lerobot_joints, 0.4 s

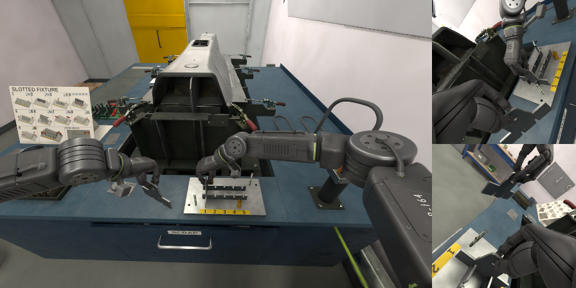R joints 90 24 -106 90 111 -38 -34, 503 38 849, 1 5 -100, 6 100 5, 1, tips 12 32 105, 20 45 106, 4 46 105, -9 36 47, -18 35 43. L joints 100 72 -101 136 68 -57 41, 426 188 937, 0 0 -100, -86 50 0, 0, tips 14 -33 105, 21 -45 106, 5 -45 105, -9 -36 47, -18 -35 43. Torso joints 653. Base. Head 0 40. Camera 139 1 1333, 76 0 -65, 0 -100 0
{"right_j1.pos": 89.5, "right_j2.pos": 24.4, "right_j3.pos": -105.9, "right_j4.pos": 89.6, "right_j5.pos": 111.0, "right_j6.pos": -37.7, "right_j7.pos": -34.2, "right_grip.pos": 1, "right_thumb_x.pos": 11.9, "right_thumb_y.pos": 32.1, "right_thumb_z.pos": 104.7, "right_index_x.pos": 19.7, "right_index_y.pos": 44.8, "right_index_z.pos": 105.7, "right_middle_x.pos": 4.1, "right_middle_y.pos": 45.8, "right_middle_z.pos": 105.2, "right_ring_x.pos": -8.6, "right_ring_y.pos": 36.0, "right_ring_z.pos": 47.2, "right_little_x.pos": -18.3, "right_little_y.pos": 35.1, "right_little_z.pos": 42.5, "left_j1.pos": 100.1, "left_j2.pos": 72.2, "left_j3.pos": -100.6, "left_j4.pos": 136.1, "left_j5.pos": 68.0, "left_j6.pos": -57.3, "left_j7.pos": 40.9, "left_grip.pos": 0, "left_thumb_x.pos": 13.6, "left_thumb_y.pos": -32.8, "left_thumb_z.pos": 104.8, "left_index_x.pos": 21.1, "left_index_y.pos": -45.1, "left_index_z.pos": 105.9, "left_middle_x.pos": 5.3, "left_middle_y.pos": -45.3, "left_middle_z.pos": 105.5, "left_ring_x.pos": -8.7, "left_ring_y.pos": -36.0, "left_ring_z.pos": 46.7, "left_little_x.pos": -18.2, "left_little_y.pos": -34.7, "left_little_z.pos": 42.8, "t1.pos": 653.2, "forward.pos": 0.0, "left.pos": 0.0, "turn_left.pos": 0.0, "pan.pos": 0.0, "tilt.pos": 40.1}

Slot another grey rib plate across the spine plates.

{"right_j1.pos": 89.5, "right_j2.pos": 24.4, "right_j3.pos": -106.0, "right_j4.pos": 89.6, "right_j5.pos": 111.0, "right_j6.pos": -37.6, "right_j7.pos": -34.2, "right_grip.pos": 9, "right_thumb_x.pos": 11.7, "right_thumb_y.pos": 28.3, "right_thumb_z.pos": 104.9, "right_index_x.pos": 19.7, "right_index_y.pos": 49.0, "right_index_z.pos": 105.9, "right_middle_x.pos": 4.1, "right_middle_y.pos": 50.0, "right_middle_z.pos": 105.4, "right_ring_x.pos": -8.7, "right_ring_y.pos": 36.2, "right_ring_z.pos": 47.1, "right_little_x.pos": -17.9, "right_little_y.pos": 35.1, "right_little_z.pos": 42.5, "left_j1.pos": 100.2, "left_j2.pos": 72.2, "left_j3.pos": -100.6, "left_j4.pos": 136.2, "left_j5.pos": 68.2, "left_j6.pos": -57.4, "left_j7.pos": 40.8, "left_grip.pos": 0, "left_thumb_x.pos": 16.0, "left_thumb_y.pos": -52.0, "left_thumb_z.pos": 96.7, "left_index_x.pos": 17.5, "left_index_y.pos": -34.6, "left_index_z.pos": 101.7, "left_middle_x.pos": 4.9, "left_middle_y.pos": -36.4, "left_middle_z.pos": 100.7, "left_ring_x.pos": -9.0, "left_ring_y.pos": -35.4, "left_ring_z.pos": 47.1, "left_little_x.pos": -17.9, "left_little_y.pos": -34.7, "left_little_z.pos": 42.9, "t1.pos": 653.3, "forward.pos": 0.0, "left.pos": 0.1, "turn_left.pos": 0.0, "pan.pos": 0.1, "tilt.pos": 40.1}
